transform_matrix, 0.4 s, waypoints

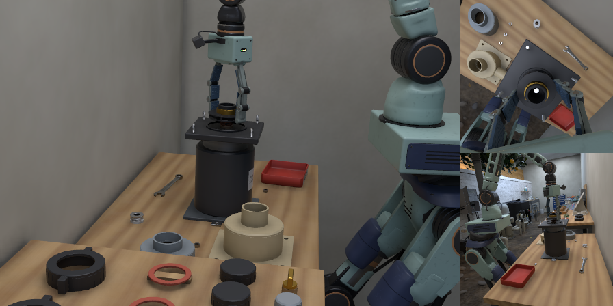R 460 -58 254, 0 0 -100, 63 -78 0, 86. Camera 507 1360 571, -4 -96 -28, -100 3 4
matrix: 0.776 0.631 0.003 0.460 0.631 -0.776 0.004 -0.058 0.005 -0.001 -1.000 0.254; gripper: 0.086

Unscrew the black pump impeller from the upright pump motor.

matrix: 0.021 1.000 0.007 0.459 1.000 -0.021 -0.002 -0.057 -0.002 0.007 -1.000 0.253; gripper: 0.077
